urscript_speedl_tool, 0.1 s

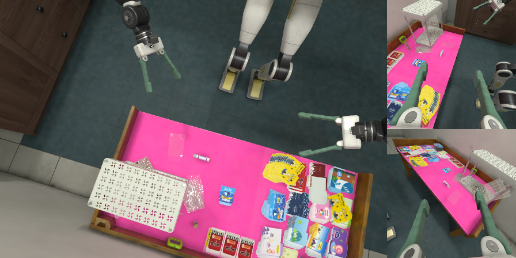R -114 813 337, 35 51 -78, -74 -36 -57, 124. L 384 760 124, -81 58 5, 9 4 99, 124. Camera 1080, 0 98 19, 100 0 0

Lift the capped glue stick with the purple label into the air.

speedl(in_tool([-0.069, -0.027, 0.047, 0.00, 0.00, 0.00]), a=5) # right
rq_move(0) # right
speedl(in_tool([-0.068, 0.002, 0.048, 0.00, 0.00, 0.00]), a=5) # left
rq_move(0) # left
